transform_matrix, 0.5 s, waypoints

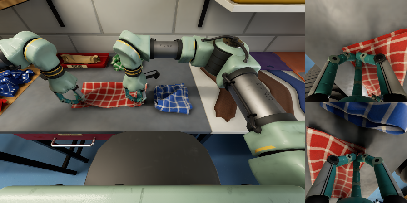R 438 68 802, 1 -1 -100, -98 21 -1, 0, tips 0 -8 144, 3 6 143, -7 5 144. L 428 343 802, 0 0 -100, 98 19 0, 1, tips 0 8 142, 3 -7 142, -9 3 141. Base. Head 0 52. Camera 101 2 1208, 62 0 -79, 0 -100 0
right matrix: -0.214 -0.977 0.008 0.438 -0.977 0.214 -0.007 0.068 0.005 -0.009 -1.000 0.802; gripper: 0.000; thumb: 0.000 -0.008 0.144; index: 0.003 0.006 0.143; middle: -0.007 0.005 0.144
left matrix: -0.191 0.982 0.004 0.428 0.982 0.191 -0.003 0.343 -0.004 0.003 -1.000 0.802; gripper: 0.001; thumb: 0.000 0.008 0.142; index: 0.003 -0.007 0.142; middle: -0.009 0.003 0.141
base: 0.000 0.000 0.000
head: -0.001 0.899

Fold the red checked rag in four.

right matrix: -0.215 -0.977 -0.001 0.436 -0.977 0.215 -0.005 0.070 0.005 0.000 -1.000 0.798; gripper: 0.023; thumb: 0.000 0.013 0.130; index: -0.019 -0.011 0.122; middle: 0.019 -0.011 0.121
left matrix: -0.191 0.981 -0.004 0.427 0.982 0.191 -0.004 0.343 -0.003 -0.005 -1.000 0.798; gripper: 0.017; thumb: 0.000 -0.009 0.131; index: -0.017 0.010 0.123; middle: 0.016 0.011 0.123
